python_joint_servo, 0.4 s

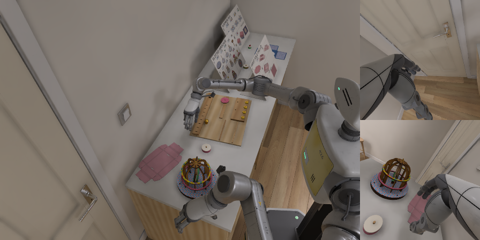R joints 26 59 -12 91 103 -73 -47, 622 -394 188, 2 24 -97, 46 86 22, 69, tips 12 8 134, 26 94 135, 7 93 135, -11 44 71. L joints 70 72 -50 137 65 -101 92, 569 248 414, 0 0 -100, -96 -29 0, 104, tips 9 10 133, 25 -112 135, 6 -113 135, -11 -113 131. Torso joints 803. Base. Camera 531 625 1310, 11 -68 -73, -99 -8 -7
right.servo_j([0.457, 1.038, -0.212, 1.585, 1.796, -1.271, -0.818])
right.gripper.move(0.069)
right.move_thumb(0.012, 0.008, 0.134)
right.move_index(0.026, 0.094, 0.135)
right.move_middle(0.007, 0.093, 0.135)
right.move_ring(-0.011, 0.044, 0.071)
left.servo_j([1.221, 1.254, -0.872, 2.391, 1.134, -1.754, 1.610])
left.gripper.move(0.104)
left.move_thumb(0.009, 0.010, 0.133)
left.move_index(0.025, -0.112, 0.135)
left.move_middle(0.006, -0.113, 0.135)
left.move_ring(-0.011, -0.113, 0.131)
torso.move(0.803)
base.move(0.000, 0.000, 0.000)

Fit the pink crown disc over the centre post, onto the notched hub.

right.servo_j([0.118, 1.097, 0.081, 1.494, 1.620, -1.155, -0.650])
right.move_thumb(0.011, 0.008, 0.134)
right.move_index(0.026, 0.093, 0.135)
left.servo_j([1.222, 1.253, -0.872, 2.388, 1.134, -1.755, 1.608])
